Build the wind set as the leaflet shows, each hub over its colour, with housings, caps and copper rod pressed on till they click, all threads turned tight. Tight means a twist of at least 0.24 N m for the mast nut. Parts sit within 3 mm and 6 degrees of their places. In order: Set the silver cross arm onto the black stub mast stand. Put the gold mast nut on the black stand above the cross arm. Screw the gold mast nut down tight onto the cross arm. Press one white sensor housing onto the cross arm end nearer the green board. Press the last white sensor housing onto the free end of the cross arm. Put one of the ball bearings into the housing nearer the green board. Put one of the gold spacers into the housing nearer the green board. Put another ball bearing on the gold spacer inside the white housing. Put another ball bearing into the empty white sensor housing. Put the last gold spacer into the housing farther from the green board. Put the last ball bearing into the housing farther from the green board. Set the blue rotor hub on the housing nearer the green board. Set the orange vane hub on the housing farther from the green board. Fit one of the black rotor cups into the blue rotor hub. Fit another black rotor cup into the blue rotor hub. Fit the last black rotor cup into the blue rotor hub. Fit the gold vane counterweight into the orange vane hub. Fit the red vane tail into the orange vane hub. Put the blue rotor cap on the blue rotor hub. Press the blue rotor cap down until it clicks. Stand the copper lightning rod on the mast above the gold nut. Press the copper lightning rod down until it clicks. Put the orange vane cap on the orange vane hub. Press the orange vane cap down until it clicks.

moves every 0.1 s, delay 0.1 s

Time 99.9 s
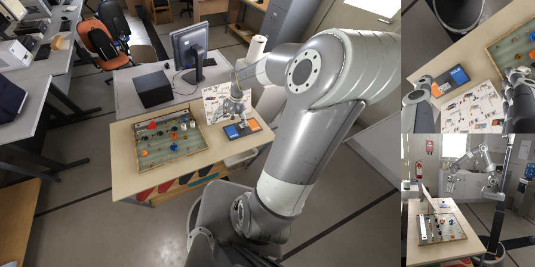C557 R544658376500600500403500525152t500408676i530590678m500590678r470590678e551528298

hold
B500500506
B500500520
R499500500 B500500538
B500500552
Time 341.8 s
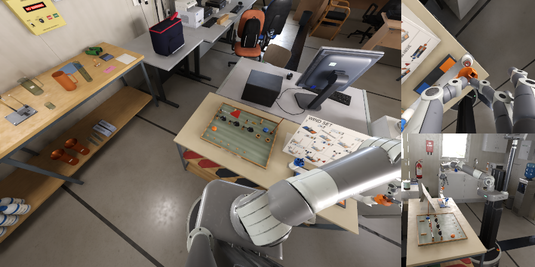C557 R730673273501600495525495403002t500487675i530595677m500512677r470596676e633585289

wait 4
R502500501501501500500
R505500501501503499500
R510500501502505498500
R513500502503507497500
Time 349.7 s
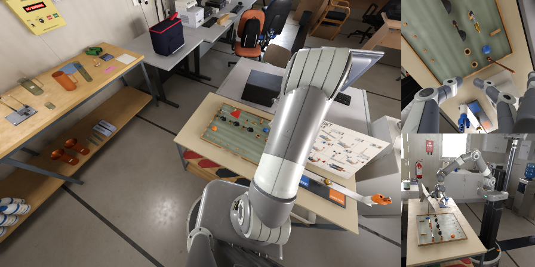C557 R617671380503600503585495553022t500476676i530624657m500522678r470624657e561543319

R463516533500482500500
R468525528500484500500
R473536524501487500500
R476542522501489500500
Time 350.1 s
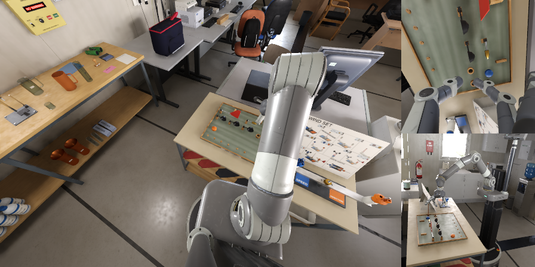C557 R601679394503600503568496573022t500476676i530624657m500522678r470624657e557550326

R477542521501489500500
R478539519501490500500
R481534517501491500500
R486525512501493500500
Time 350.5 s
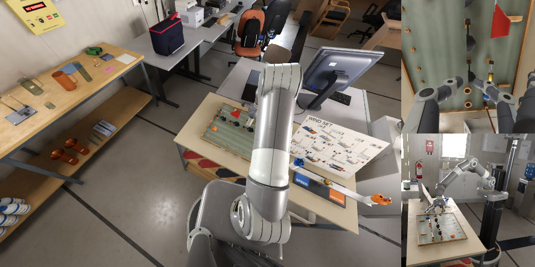C557 R590697403502600504554496584022t500476676i530624657m500522678r470624657e556562335

R491516507501496500500
R496507503
hold
hold
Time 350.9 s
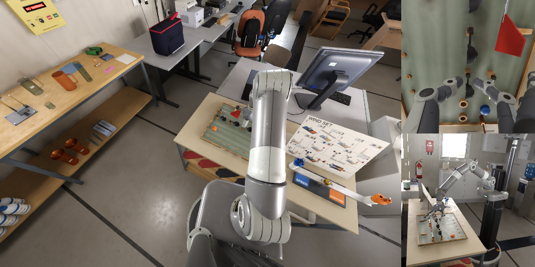C557 R586705407502600504548495587022t500476676i530624657m500522678r470624657e555568339

R501500500
hold
hold
hold
R500504500
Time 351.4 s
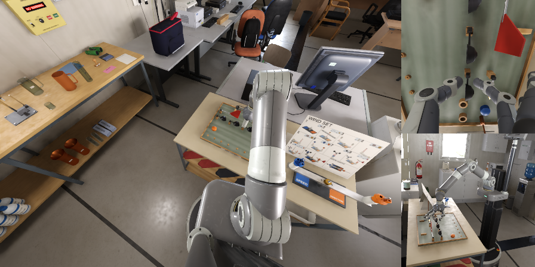C557 R586705407502600505548495587022t500476676i530624657m500522678r470624657e556568339

R501509500500500499500
R502515501
R501518501
R501516500
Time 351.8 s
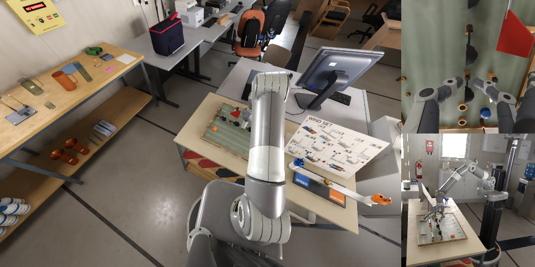C557 R586710408503600505548495587022t500476676i530624657m500522678r470624657e556570340

R501510500
R500504499
hold
R500500500
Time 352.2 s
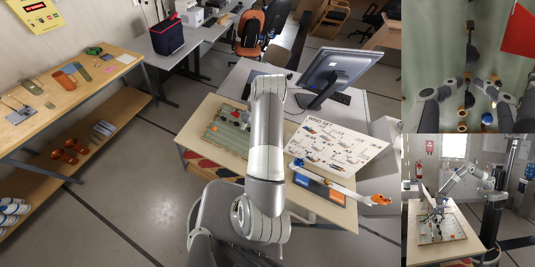C557 R586714408503600505548495587022t500476676i530624657m500522678r470624657e556574342

hold
Rt500504500m500497500
Rt500505500m500496500
Rt500505500
